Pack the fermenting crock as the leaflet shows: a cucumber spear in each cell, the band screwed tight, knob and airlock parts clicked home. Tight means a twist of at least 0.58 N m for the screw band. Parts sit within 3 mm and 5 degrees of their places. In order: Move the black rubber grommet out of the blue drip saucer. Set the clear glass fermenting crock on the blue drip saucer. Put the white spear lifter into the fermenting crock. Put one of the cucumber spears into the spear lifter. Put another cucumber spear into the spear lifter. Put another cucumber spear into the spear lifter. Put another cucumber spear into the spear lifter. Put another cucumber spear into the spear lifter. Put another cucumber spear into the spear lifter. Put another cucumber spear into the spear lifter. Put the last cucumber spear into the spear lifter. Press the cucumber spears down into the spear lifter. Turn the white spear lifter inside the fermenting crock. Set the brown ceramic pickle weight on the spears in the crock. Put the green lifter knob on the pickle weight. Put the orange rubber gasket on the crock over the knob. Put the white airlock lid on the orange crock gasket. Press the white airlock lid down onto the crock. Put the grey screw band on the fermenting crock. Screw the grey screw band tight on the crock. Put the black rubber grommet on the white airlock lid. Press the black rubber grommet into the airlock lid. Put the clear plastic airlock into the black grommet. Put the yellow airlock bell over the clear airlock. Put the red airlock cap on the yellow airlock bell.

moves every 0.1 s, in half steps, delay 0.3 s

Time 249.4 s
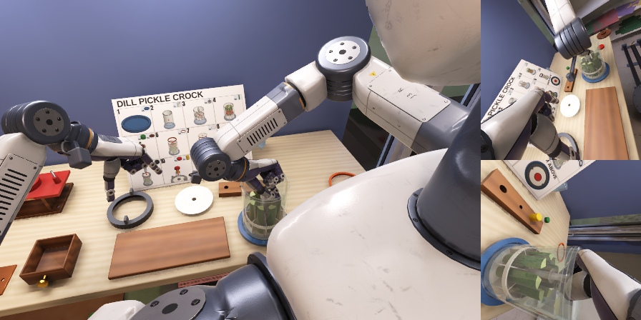C539 R519625364559575471541503591000t514542624i517552625m507544566r490542559l478541553e549550379 L438603356500600500430500428072t516512623i515395624m506456574r490460566l479461560e406588268

R509500496504500507500t501507498i501492498e514506510
R506500493507500506500t502508497i502491497m500501499r500500499l500500499e502498500
R500500492508500500500t502509496i502490496m500501498r500501498l500501498e491496494 L500500500
R496500493507498498500t502511496i502488496m500501498e484496490
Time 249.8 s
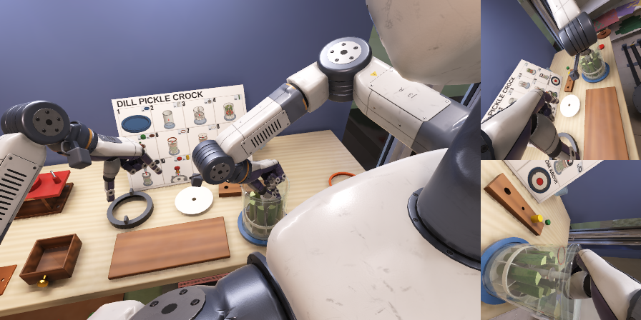C539 R520625364559577475537502593000t514542625i517553626m507544566r490542559l479541554e550551380 L438603356500600500430500428072t516512623i515395624m506456574r490460566l479461560e406588268

R496500493505494497500t502512496i501488495m500500498r500501498
R497500495502488499500t502508498i501491497l500500499
R499500496502480500500t502505499i501494498l501500500
R499500498500476500500m500500502r500499501l500499501
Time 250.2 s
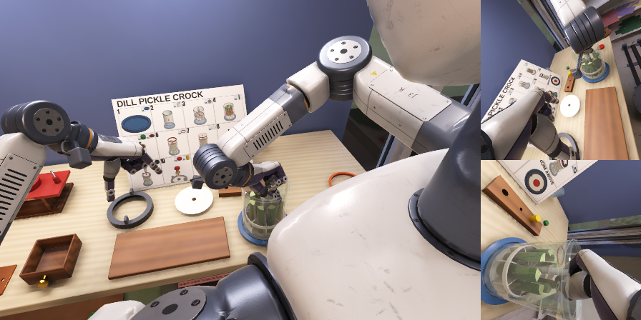C539 R520625362559578479536498593000t514543624i517552626m507545564r490543557l478542552e549550379 L438603356500600500430500428072t516512623i515395624m506456574r490460566l479461560e406588268

R497500495500476500500t502507498i501493498r500499502e498502500
R499502498t502508497i501491497m500500501r500500501
R500502502498494501500t502509497i501490497m500500499
R501502506494498501500t502510497i502489496r499501499l501501499
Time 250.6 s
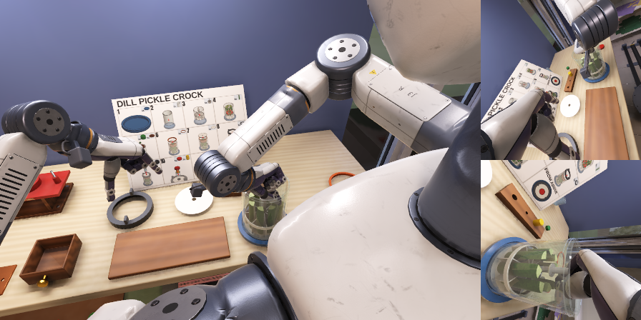C539 R520625362561578487524497597000t514542625i517553626m507545564r490542557l478541552e548549378 L438603356500600500430500428072t516512623i515395624m506456574r490460566l479461560e406588268

R502500509491500502500t503511496i502488495m500500498r499501498e519510513
R502496507t503512495i502488495l500501499e516506510
R501488504t503515495i502487495e509496504
R500478500t502503500i500502501m500499503r500499503l500499502e501482496
